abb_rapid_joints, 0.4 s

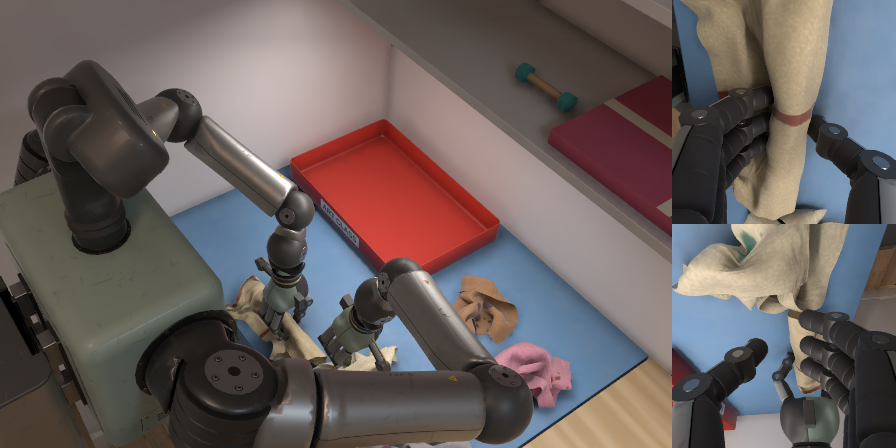R joints 71 29 -98 106 -58 -15 -18, 429 1 122, 0 34 -94, -100 3 1, 26, tips 0 -23 145, 23 21 147, 0 21 146, -23 21 147. L joints 64 37 -104 99 -66 -23 -29, 402 177 19, -5 1 -100, 100 1 -5, 24, tips 0 27 145, 23 -15 148, 0 -15 147, -23 -18 147. Torso joints 872. Base. Camera -90 -664 1349, 41 55 -73, 81 -59 1
T_ROB_R: MoveAbsJ [71.2,28.5,-98.3,105.8,-57.7,-14.8,-17.7], vmax, fine, tool0;
T_ROB_R: g_MoveTo 25.8;
T_ROB_R: Set_thumb [0.0,-22.7,144.8];
T_ROB_R: Set_index [23.0,20.7,146.6];
T_ROB_R: Set_middle [0.0,20.8,146.3];
T_ROB_R: Set_ring [-23.0,20.5,146.6];
T_ROB_L: MoveAbsJ [64.1,36.5,-103.6,99.3,-65.6,-22.6,-29.0], vmax, fine, tool0;
T_ROB_L: g_MoveTo 24.3;
T_ROB_L: Set_thumb [0.0,26.5,145.0];
T_ROB_L: Set_index [23.0,-14.8,147.5];
T_ROB_L: Set_middle [0.0,-15.5,147.1];
T_ROB_L: Set_ring [-23.0,-17.6,146.6];
Set_torso [871.6];
Set_base [0.0,0.0,0.0];

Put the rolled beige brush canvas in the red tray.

T_ROB_R: MoveAbsJ [71.2,28.5,-98.3,105.9,-57.7,-14.9,-17.7], vmax, fine, tool0;
T_ROB_R: g_MoveTo 25.9;
T_ROB_R: Set_thumb [0.0,-23.7,144.8];
T_ROB_R: Set_index [23.0,20.8,146.4];
T_ROB_R: Set_middle [0.0,20.7,146.4];
T_ROB_R: Set_ring [-23.0,20.5,146.1];
T_ROB_L: MoveAbsJ [64.4,36.5,-103.5,99.7,-66.6,-22.3,-28.3], vmax, fine, tool0;
T_ROB_L: g_MoveTo 9.5;
T_ROB_L: Set_thumb [0.0,9.7,140.1];
T_ROB_L: Set_index [23.0,-5.8,144.2];
T_ROB_L: Set_middle [0.0,-5.7,143.4];
T_ROB_L: Set_ring [-23.0,-9.3,144.0];
Set_base [0.0,-0.2,0.0];
